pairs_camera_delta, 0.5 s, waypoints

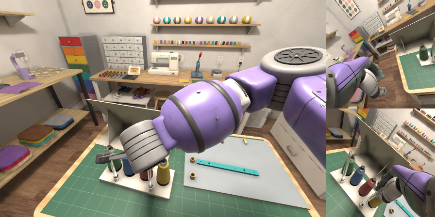R -48 170 418, 0 84 55, -1 -55 84, 2, tips 15 38 124, 24 54 125, 7 55 125, -11 43 56. L -475 130 250, 0 84 54, 19 53 -83, 24, tips 15 -28 124, 24 -66 125, 6 -67 126, -10 -40 66. Base. Camera 560, 0 -84 -54

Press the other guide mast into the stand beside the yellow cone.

R: rotation rx=+0.0 ry=+0.1 rz=-0.1 grip=+3 thumb thumb_x=+0 thumb_y=-1 thumb_z=+0 index index_x=+0 index_y=+2 index_z=+0 middle middle_x=+0 middle_y=+2 middle_z=+1 ring ring_x=+0 ring_y=+0 ring_z=+0 | L: position x=+0 y=+0 z=+0 rotation rx=+0.1 ry=-0.1 rz=+0.1 grip=+1 thumb thumb_x=+0 thumb_y=+0 thumb_z=+0 index index_x=+0 index_y=+0 index_z=+0 middle middle_x=+0 middle_y=+0 middle_z=+0 ring ring_x=+0 ring_y=+0 ring_z=+0 | base forward=+0 left=+0 turn_left=+0.0
